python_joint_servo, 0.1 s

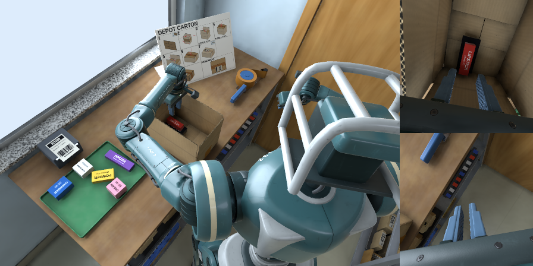R joints 66 50 -67 116 -123 90 61, 486 -208 220, 39 -2 -92, -2 -100 2, 12. L joints 71 34 -73 71 -107 90 -100, 565 230 148, 1 0 -100, -72 69 -1, 36. Torso joints 447. Base. Camera -160 312 1038, 55 -16 -82, -15 -98 9
right.servo_j([1.148, 0.873, -1.168, 2.026, -2.149, 1.570, 1.059])
right.gripper.move(0.012)
left.servo_j([1.234, 0.586, -1.269, 1.232, -1.871, 1.572, -1.737])
left.gripper.move(0.036)
torso.move(0.447)
base.move(0.000, 0.000, 0.000)

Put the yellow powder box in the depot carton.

right.servo_j([1.148, 0.873, -1.168, 2.027, -2.149, 1.572, 1.060])
left.servo_j([1.323, 0.609, -1.239, 1.271, -1.815, 1.687, -1.719])
